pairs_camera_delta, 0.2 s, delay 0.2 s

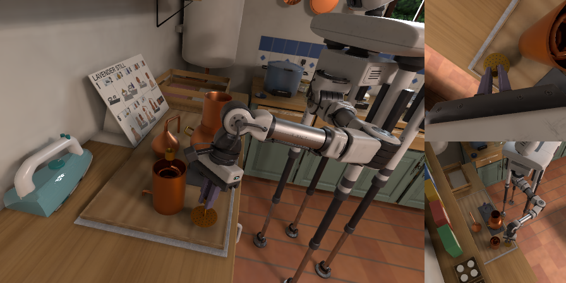R -15 148 577, -30 89 35, -65 -46 61, 13. Base. Camera 524, 11 -85 -52

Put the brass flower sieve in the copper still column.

position x=+12 y=-89 z=-53 grip=-13 | base forward=+0 left=+0 turn_left=+0.0
